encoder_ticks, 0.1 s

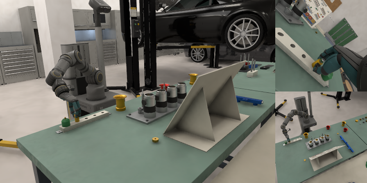R joints 71 45 26 65 34 46 -75, 496 -407 51, 26 0 -97, 97 0 26, 25, tips 13 19 105, 18 57 106, 3 57 105. Torso joints 430. Base. Camera 1360 -859 419, -68 68 -28, 71 70 -4
2852,2561,2342,2793,2429,2566,1193,25,13,19,105,18,57,106,3,57,105,430,0,0,2048

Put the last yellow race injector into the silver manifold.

2852,2562,2342,2793,2430,2565,1192,11,14,28,103,18,53,105,4,54,104,430,0,0,2048
